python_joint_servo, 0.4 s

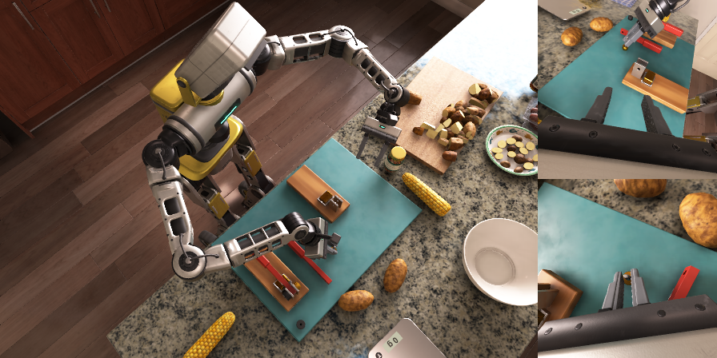R joints 79 39 -89 99 -120 56 39, 554 -99 48, 51 28 -82, 48 -88 0, 13. L joints 74 58 -71 87 -51 66 -65, 503 179 144, 9 -81 -58, -99 -11 0, 48. Torso joints 445. Base. Camera 615 -450 1191, -28 34 -90, 82 57 -4
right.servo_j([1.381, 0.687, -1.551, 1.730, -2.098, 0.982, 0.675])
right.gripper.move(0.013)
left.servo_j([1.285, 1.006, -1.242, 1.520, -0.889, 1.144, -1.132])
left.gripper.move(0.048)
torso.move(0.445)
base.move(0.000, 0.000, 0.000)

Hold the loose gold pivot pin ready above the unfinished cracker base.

right.servo_j([1.385, 0.699, -1.544, 1.748, -2.096, 0.979, 0.672])
right.gripper.move(0.000)
left.servo_j([1.278, 0.985, -1.229, 1.489, -0.855, 1.186, -1.170])
